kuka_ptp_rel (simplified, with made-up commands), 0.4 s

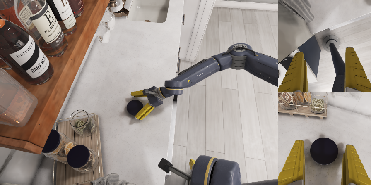R joints 71 30 -89 88 -145 33 -153, 761 -20 35, 61 57 -55, 68 -73 0, 110. L joints -24 147 36 132 149 -68 87, 391 216 296, 0 0 -100, 15 -99 0, 110. Camera 482 297 894, 31 -40 -86, -84 -54 -5

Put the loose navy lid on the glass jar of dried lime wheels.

R: PTP_REL {A1 -0.80, A2 -0.23, A3 0.39, A4 -0.34, A5 -1.20, A6 0.10, A7 0.62}
R: GRIP(99.1)
